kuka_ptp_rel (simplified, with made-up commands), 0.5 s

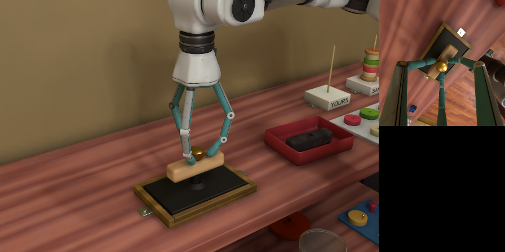R joints 106 14 -88 110 101 -91 -88, 485 97 91, 0 0 -100, -100 -6 0, 40, tips 0 -26 200, 23 13 200, -23 13 200. Torso joints 292. Camera -106 564 526, 71 -54 -45, -61 -79 0

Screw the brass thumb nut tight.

PTP_REL {A1 -2.56, A2 -0.05, A3 2.54, A4 0.09, A5 -1.53, A6 -2.55, A7 -51.19}
GRIP(31.0)
SET_thumb({thumb_x 0.0, thumb_y 4.9, thumb_z 0.0})
SET_index({index_x -4.6, index_y -2.5, index_z 0.1})
SET_middle({middle_x 3.5, middle_y -2.8, middle_z 0.1})
